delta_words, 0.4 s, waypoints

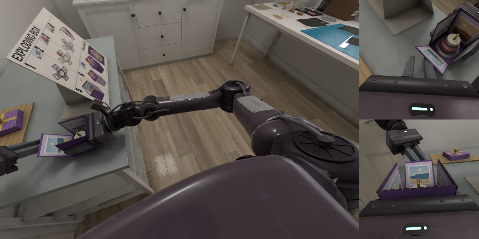R -359 399 201, -91 14 -38, -38 1 92, 89. L -447 395 177, 28 67 69, 92 0 -38, 20. Base. Camera 456, 0 82 57, 100 0 0

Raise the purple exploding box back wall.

R down 16 tipaway 0 close 4 L right 29 up 5 away 12 tipaway 0 B500500500
